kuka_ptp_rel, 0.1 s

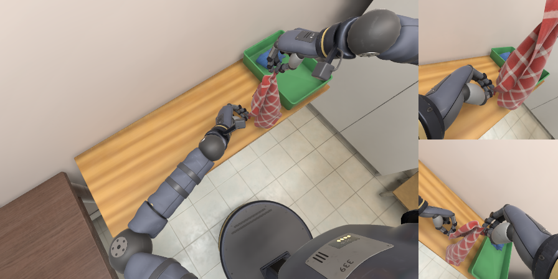R joints 97 48 -74 114 71 -78 48, 542 -140 288, 10 3 -99, 94 31 10, 0, tips 16 46 121, 24 58 125, 5 46 121, -10 43 56, -22 42 51. L joints 62 33 -80 104 45 -33 89, 534 -68 90, -12 -76 -63, -99 16 0, 0, tips 16 -43 122, 23 -55 125, 6 -53 124, -10 -43 56, -22 -42 51. Torso joints 639. Base. Camera 303 191 751, 31 -16 -94, -48 -88 -1

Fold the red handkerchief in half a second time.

R: PTP_REL {A1 -0.08, A2 -0.13, A3 -0.01, A4 -0.52, A5 -0.02, A6 0.16, A7 -0.38}
L: PTP_REL {A1 2.73, A2 1.26, A3 -0.20, A4 1.66, A5 2.00, A6 -3.48, A7 -0.55}
